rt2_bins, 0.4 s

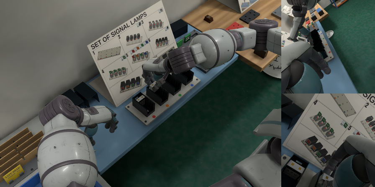R 669 40 93, 1 -4 -100, 100 -2 1, 11, tips 21 43 153, 30 74 154, 6 75 154. L 598 381 165, 1 0 -100, 1 100 0, 62, tips 21 -16 153, 30 -99 155, 5 -99 155. Base. Camera 62 722 1173, 44 -44 -78, -71 -71 0

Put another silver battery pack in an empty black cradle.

0 128 128 120 128 128 128 255 128 128 128 128 128 128 128 128 128 128 128 128 128 128 128 122 128 128 128 128 128 128 128 128 128 128 128 128
